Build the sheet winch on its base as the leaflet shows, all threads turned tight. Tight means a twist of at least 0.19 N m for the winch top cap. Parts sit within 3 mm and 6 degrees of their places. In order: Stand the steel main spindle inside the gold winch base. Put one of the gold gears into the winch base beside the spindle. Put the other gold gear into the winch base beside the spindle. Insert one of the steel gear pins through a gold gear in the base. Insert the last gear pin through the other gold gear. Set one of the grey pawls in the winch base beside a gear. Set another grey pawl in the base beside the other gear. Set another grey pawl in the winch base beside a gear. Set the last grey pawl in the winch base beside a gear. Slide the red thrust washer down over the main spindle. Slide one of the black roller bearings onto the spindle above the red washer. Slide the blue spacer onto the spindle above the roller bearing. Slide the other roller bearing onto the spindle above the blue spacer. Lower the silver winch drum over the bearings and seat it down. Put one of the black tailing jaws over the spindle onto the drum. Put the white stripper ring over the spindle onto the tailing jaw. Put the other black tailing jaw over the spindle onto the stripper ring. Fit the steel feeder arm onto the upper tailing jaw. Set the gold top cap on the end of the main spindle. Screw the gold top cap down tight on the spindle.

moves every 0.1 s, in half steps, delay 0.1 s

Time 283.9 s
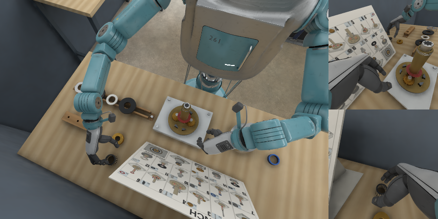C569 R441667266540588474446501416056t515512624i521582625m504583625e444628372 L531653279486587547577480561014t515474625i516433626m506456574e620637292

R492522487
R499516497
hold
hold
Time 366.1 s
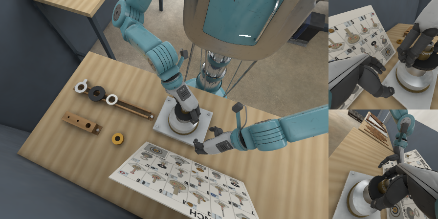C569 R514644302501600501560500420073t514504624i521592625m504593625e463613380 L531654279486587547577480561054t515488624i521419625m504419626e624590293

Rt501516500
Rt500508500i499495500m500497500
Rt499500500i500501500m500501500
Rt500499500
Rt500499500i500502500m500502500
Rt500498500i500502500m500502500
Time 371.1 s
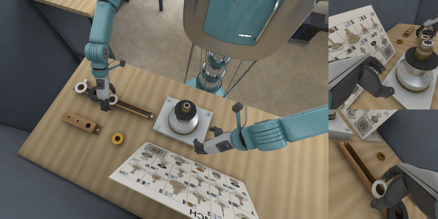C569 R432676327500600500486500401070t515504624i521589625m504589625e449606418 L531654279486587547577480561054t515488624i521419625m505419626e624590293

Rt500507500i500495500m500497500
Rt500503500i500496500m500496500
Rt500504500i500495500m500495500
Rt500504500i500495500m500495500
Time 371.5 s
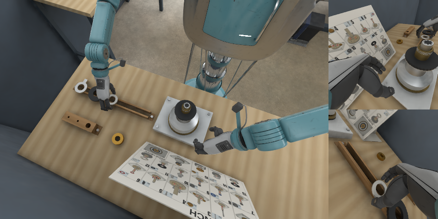C569 R433676327500600500486500401060t515510624i521584625m504586625e449606419 L531654279486587547577480561054t515488624i521419625m505419626e624590293

Rt500504500i500495500m500495500
Rt500504500i500495500m500495500
Rt500504500i500495500m500495500
Rt500499500i500501500m500495500
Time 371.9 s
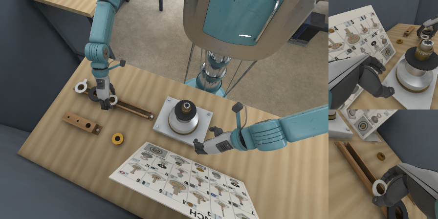C569 R433676327500600500486500401051t515513624i521578625m504580625e449606419 L531654279486587547577480561054t515488624i521419625m505419626e624590293

Ri500501500m500495500
Rt500503500i500498500m500499500
Rt501510499i500494499m500499499
Rt501515498i500491499m500498499
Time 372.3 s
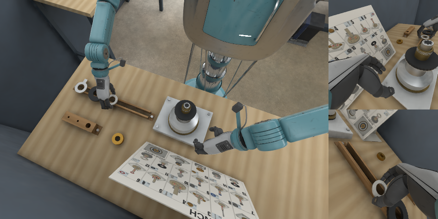C569 R433675327500600500486500401051t515511624i521579625m504576626e449606419 L531654279486587547577480561054t515488624i521419625m505419626e624590293

R500498500t501515498m500496499
R503486499i500491499m500495499
R509470497i499490499
R530456491
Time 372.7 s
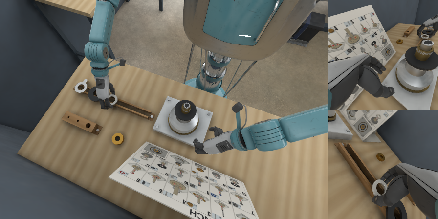C569 R433674327500600500486500401047t515515624i521577625m504577625e448605419 L531654279486587547577480561054t515488624i521419625m504419626e624590293

R552446483500498500500
R571442477
R583442472500498500500
R588442470501496498500
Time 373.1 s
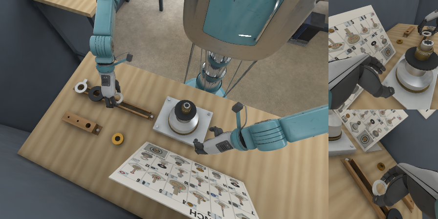C569 R445662324500600500487500401047t515515624i521577626m504577625e448604420 L531654279486587547577480561054t515488624i521419625m504419626e624590293

R588442470
R587442472500496500500
R587442472
R587442472500498500500
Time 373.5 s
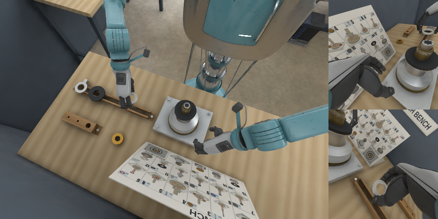C569 R463650318500600500490500401047t515515624i521577626m504577625e450608414 L531654279486587547577480561054t515488624i521419625m504419626e624590293

R588442470501496498500
R588444470
R590446470500496500500
R591450471
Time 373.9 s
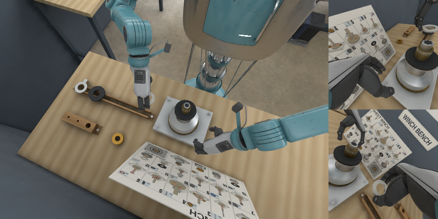C569 R482638311500600500491500400047t515515624i521577626m504577625e455613401 L531654279486587547577480561054t515488624i521419625m505419626e624590293

R594456470500498500500t499514498
R595466468501496498500
R595474468
R582486474500498500500
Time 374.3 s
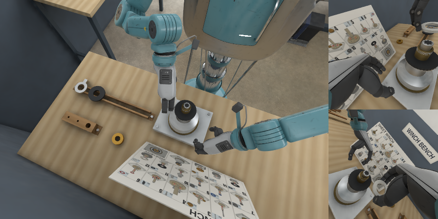C569 R502630305500600500494500400047t514515624i521577626m504577625e464615383 L531654279486587547577480561054t515488624i521419625m504419626e624590293

R566498479
R542510486
R523518493
R509520497t502513498
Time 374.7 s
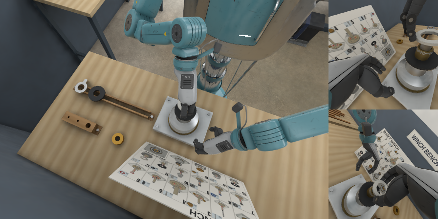C569 R513629301500600500494500400047t514515624i521577626m504577625e473617374 L531654279486587547577480561054t515488624i521419625m504419626e624590293

R503518499
hold
R498504499
hold
